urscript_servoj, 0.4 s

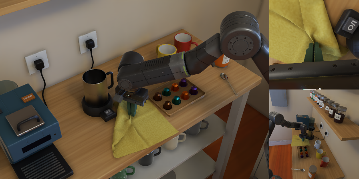R joints -87 57 58 0 66 105, 155 638 874, 0 0 -100, 30 95 0, 2. Torso joints 435. Camera -697 498 1774, 73 11 -67, 15 -99 -1
servoj([-1.5244, 0.9895, 1.0061, -0.0018, 1.1464, 1.8326])
rq_move(250)
set_torso([0.435])

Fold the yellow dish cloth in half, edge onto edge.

servoj([-1.5396, 0.9609, 0.9255, -0.0138, 1.2482, 1.7723])
rq_move(255)
